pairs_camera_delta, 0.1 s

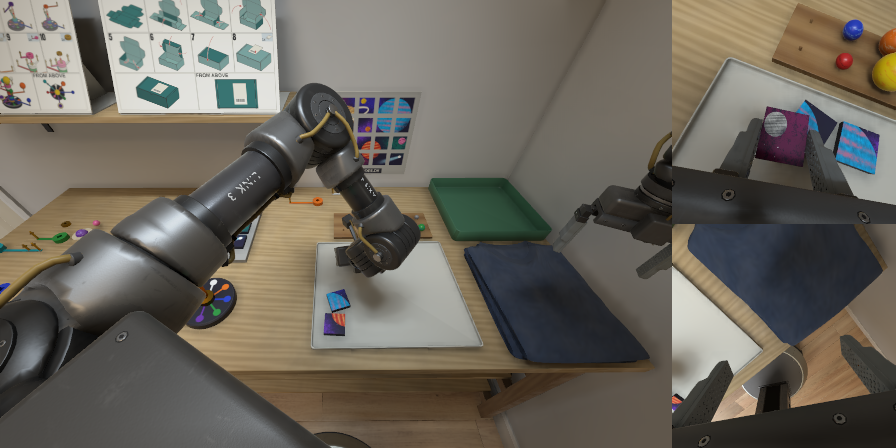R 462 57 435, 0 73 68, 88 33 -35, 110. L 44 87 719, -11 12 99, 99 -11 13, 44. Base. Head 29 43. Camera 609, 0 -73 -68

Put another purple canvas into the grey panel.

R: position x=+0 y=+0 z=-1 | L: position x=-55 y=-18 z=+16 rotation rx=+0.0 ry=-0.1 rz=+0.0 grip=-3 | base forward=+0 left=+0 turn_left=+0.0
